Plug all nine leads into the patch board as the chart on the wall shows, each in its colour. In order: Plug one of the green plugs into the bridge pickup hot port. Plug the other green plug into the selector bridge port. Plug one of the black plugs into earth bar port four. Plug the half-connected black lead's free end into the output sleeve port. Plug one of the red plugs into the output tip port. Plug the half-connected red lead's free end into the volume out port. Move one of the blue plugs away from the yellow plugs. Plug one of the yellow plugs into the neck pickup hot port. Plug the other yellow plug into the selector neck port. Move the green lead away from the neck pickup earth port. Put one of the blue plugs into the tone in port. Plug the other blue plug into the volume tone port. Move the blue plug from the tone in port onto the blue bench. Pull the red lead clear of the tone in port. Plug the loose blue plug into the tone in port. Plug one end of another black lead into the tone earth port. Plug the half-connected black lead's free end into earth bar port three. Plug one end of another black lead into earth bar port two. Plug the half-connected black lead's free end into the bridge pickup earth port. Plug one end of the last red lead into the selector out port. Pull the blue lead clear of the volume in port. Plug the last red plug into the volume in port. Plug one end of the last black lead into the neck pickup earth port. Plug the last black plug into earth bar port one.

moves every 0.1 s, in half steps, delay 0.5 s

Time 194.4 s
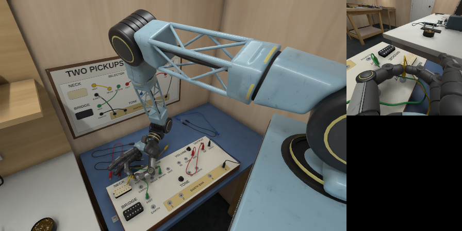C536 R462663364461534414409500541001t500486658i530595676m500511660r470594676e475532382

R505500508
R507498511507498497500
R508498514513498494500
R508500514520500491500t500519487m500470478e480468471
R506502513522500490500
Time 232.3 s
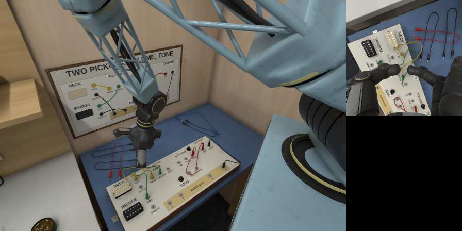C536 R468644370474596495475498597009t500480656i530620661m500513657r470619662e466475321

R501514498i500502498
hold
hold
hold
R492518497
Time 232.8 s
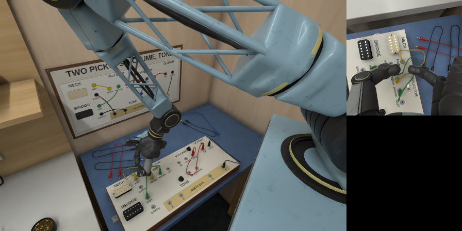C536 R467655369456589487465497593017t500479658i530624657m500519660r470624658e460493334

R484532495
R482536496
R486528496
R490520496e492522497
R495512497e493516493
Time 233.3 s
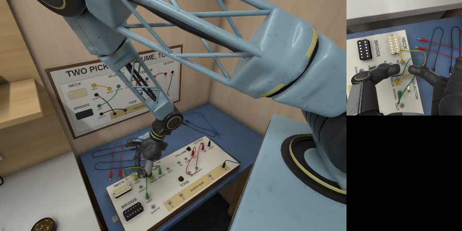C536 R467656369455588486465497593018t500478658i530624657m500520660r470624658e460494335

R497506498
hold
hold
Rt500502500m500498500
Rt500505500m500495500
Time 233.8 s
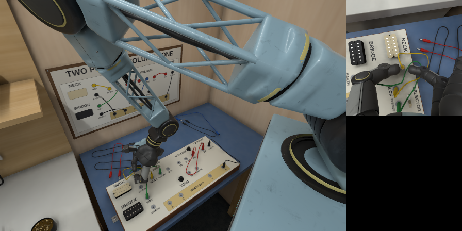C536 R463663368455588486464497593018t500478658i530624657m500520660r470624658e457501335

Rt500505500m500495500
R501500503t500504500m500495500
Rt500504500m500495500
Rt500499500m500495500
Rm500495500
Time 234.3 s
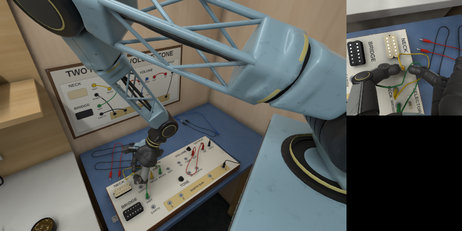C536 R463664368455588486465497593015t500480658i530624657m500518660r470624658e457501334

Rt500500499m500498499
Rt500508496i500497503m500490494r500499501
Rt500515492i500493506m500481487r500496504
Rt500520488i500493506m500473480r500492507
Ri500492506r500491507
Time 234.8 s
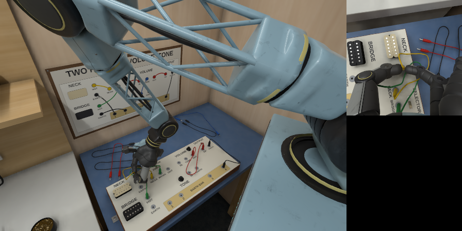C536 R463664368455588486465497593004t500482658i530624657m500510660r470624658e457501335

R500500500t500520487i500492506m500472479r500492506
Ri500492506r500492506
Ri500492505m500471478r500492505
Ri500492505
Ri500493504
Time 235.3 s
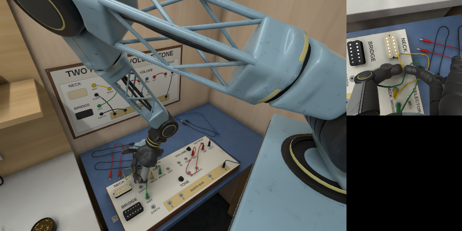C536 R463664368455588486464497593003t500484659i530617663m500510661r470616664e457501335

Ri500493504r500495503
Rr500494503
Ri500495502
hold
Ri500497501r500496502
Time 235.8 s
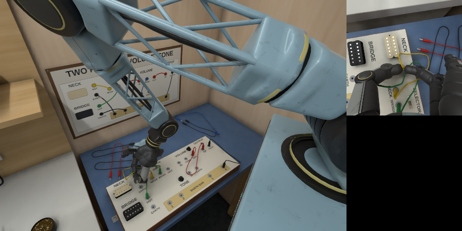C536 R463664368455588486465497593003t500484659i530606671m500510661r470606671e457501335

Ri500496501r500496502
hold
hold
hold
R500504500
R500508500
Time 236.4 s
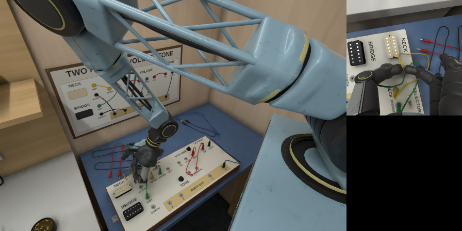C536 R463664368455588486465497593003t500484659i530596675m500510661r470597675e457501335

R500512500
R500514500
R500516500
R500520500
R499524502500500500500
R499522502
R500522500
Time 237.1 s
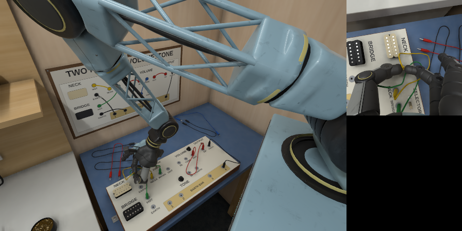C536 R463664368455588486465497593003t500484659i530594676m500511660r470596676e457502335

hold
hold
hold
R498514499t500515491m500477486r500499500
R498510499t500505497m500491496
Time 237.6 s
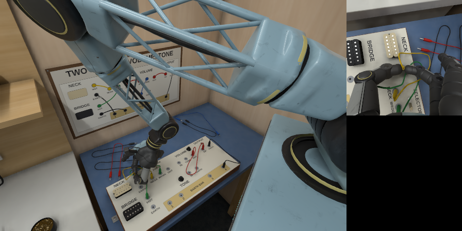C536 R463666368455588486464497593004t500484658i530594676m500511660r470596676e457503336

R498508499t500499500m500499500r500501500
R498506499m500501500r500501500
R500504500t500499500
R500498500t500499500m500502500
R504490500t500497500i500504498m500504500r500503498e500494496
R508476503500496500500t500493500i500512494m500509500r500512494e505482496
R517456506500488500500t500494500i500516491r500517490e512464500
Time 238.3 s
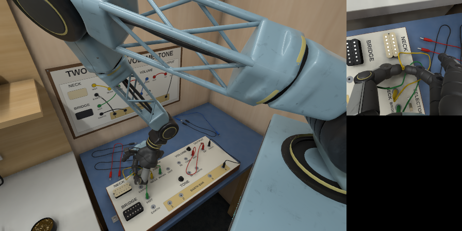C536 R463666368455588486465497593005t500482658i530594676m500510660r470596676e457503336

R522440514501478498500t500498500i500520488r500519487e520450503
R526438519502468497500m500501500r500515488e521450504
R523444519500462496500t500502500i500510494r500511491e518458504
R524460522500460496500i500508494e514476511
R526478526500458496500r500504497e506496513
R530492528502458497500i500503497
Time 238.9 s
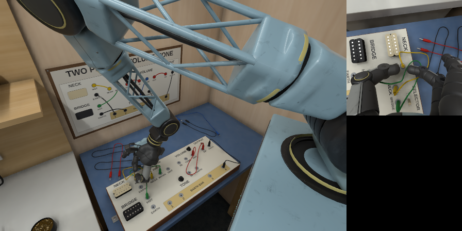C536 R465659369456588484459496591020t500476658i530607669m500519660r470610669e459497335

R527498529502460497500i500503497
R528502527502460497500
R530502528502460497500i500504496
R530500528504460498500
R530500528504460498500
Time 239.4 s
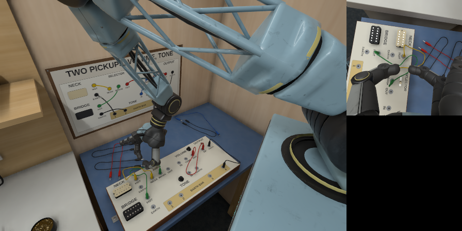C536 R472649374466590472431497572018t500478658i530622660m500520660r470624657e462491338

R529500525504460498500i500503497e493520500
R529502525504460498500
R527500524504460498500
R529500525504460498500
R528500527506460499500i500503497
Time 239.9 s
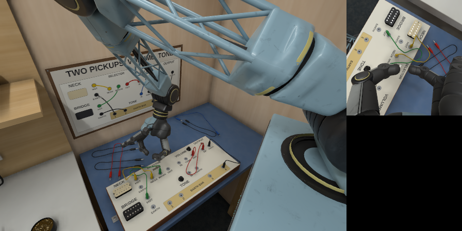C536 R480648381480591465409496542018t500478658i530622660m500520660r470625657e461495342

R529500525506460499500
R529500525506460499500
R527500524504462500500i500503497
R517500515503476499500
R506500506i500503497
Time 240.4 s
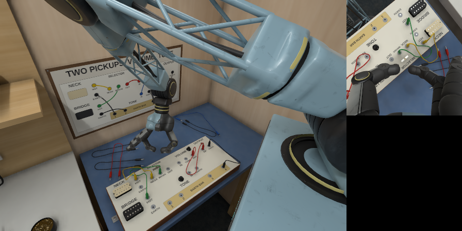C536 R488648388495593463400497507018t500478658i530621661m500520660r470625657e460499342

Ri500503497
Ri500503497
R503500502500498500500i500503497
R513500510502484501500
R523500519504468500500i500505496
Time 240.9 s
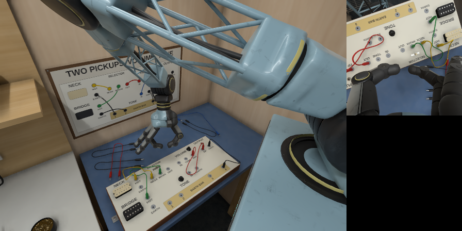C536 R494649394505594466403497477018t500478658i530619662m500520660r470625657e460501343

R529500525504460500500i500506495
R530500523504460500500i500506495
R529500525503460502500i500505496
R530500523503460502500i500505496
R529500525504460500500i500504496
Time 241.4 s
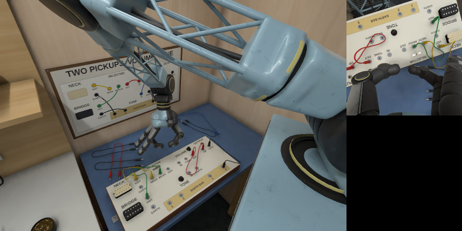C536 R496649395507594467405497470018t500478658i530616665m500520660r470625657e460501343

R530500523506460501500
R530500523505460503500i500503497
R532500525503460502500i500503497
R531500526503460502500
R529500525503460502500
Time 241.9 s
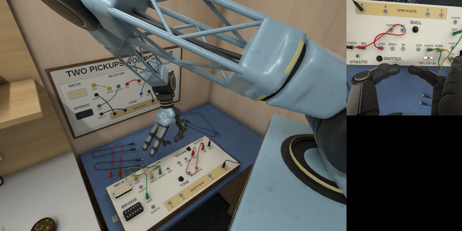C536 R504649402516595475422497438018t500478658i530623659m500520660r470625657e460501344

R530498523502460504500i500503497
R532498525502460504500
R532500525504460505500i500503497
R532500525502460504500i500503497
R532498525502460504500i500503497
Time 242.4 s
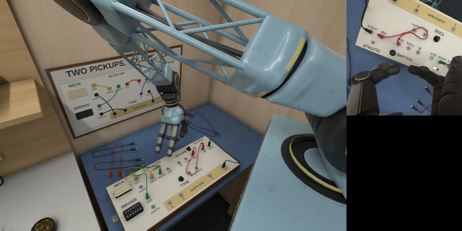C536 R512649408521596485450498414018t500478658i530620661m500520660r470625657e463498347

R531498526502460504500i500506494
R532500525502462504500
R532500525502462504500
R531498526501460503500
R531498526500460504500
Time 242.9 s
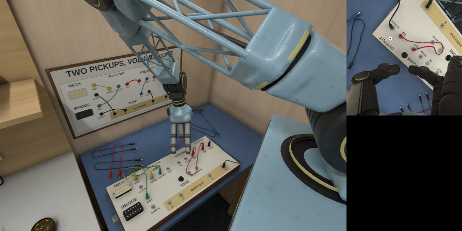C536 R520649415522597494485497401018t500478658i530618663m500520660r470625657e469492356

R532498525500460504500
R534498526500460504500
R532498525500460504500
R531500526500460504500
R532500527500460504500
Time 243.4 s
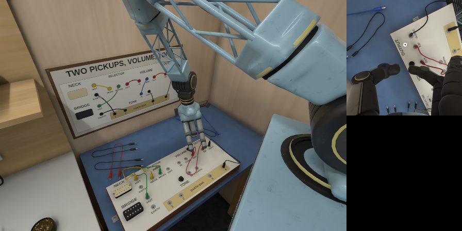C536 R528649422519598502521498402018t500478658i530619662m500520660r470625657e481484368

R532498527497460505500
R534498526497462505500
R531498526498460503500e596478550
R532498527498460503500e594482546
R532498527498460503500e584488538
